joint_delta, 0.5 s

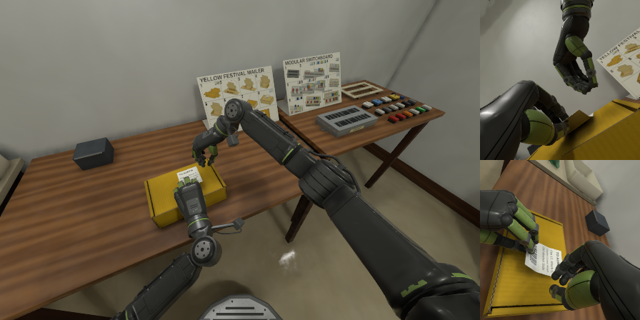R joints 70 -3 -55 53 82 -76 -49, 535 118 139, 0 6 -100, -6 100 6, 6, tips 15 37 124, 21 58 126, 4 57 125, -13 58 122, -28 60 110. L joints 1 17 -45 116 100 72 -103, 460 159 108, 79 36 -50, -46 -20 -87, 0, tips 15 -41 124, 21 -53 125, 5 -52 125, -13 -50 121, -27 -50 109. Torso joints 394. Base. Head 0 45. Camera 104 0 585, 71 0 -71, 0 -100 0

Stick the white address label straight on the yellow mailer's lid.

R568364326262671621411500t500500500m500500500r500500500l500500500 L500499500500500500499500t500496499i499504498m500502499l500499500 B500500500
